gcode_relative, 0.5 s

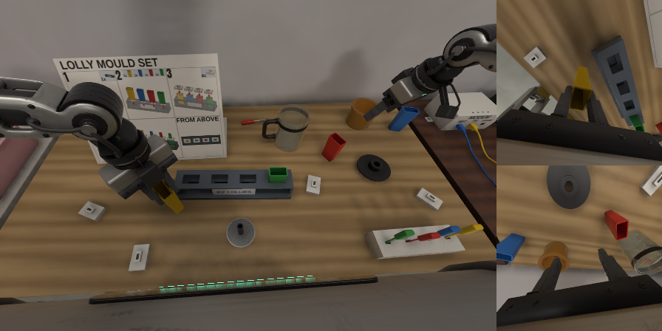R 503 -397 161, 29 13 -95, -38 93 1, 70. L 298 163 145, -13 -12 -98, 70 -71 0, 28. Base. Head -4 57. Camera 110 -4 528, 54 -3 -84, -6 -100 0

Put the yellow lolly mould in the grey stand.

T1 G91 G1 X42.7 Y-93.8 Z1.1 A2.0 B-5.3 C-19.2 S69.6
T2 G91 G1 X38.6 Y-12.4 Z26.9 A0.0 B0.0 C19.7 S25.5
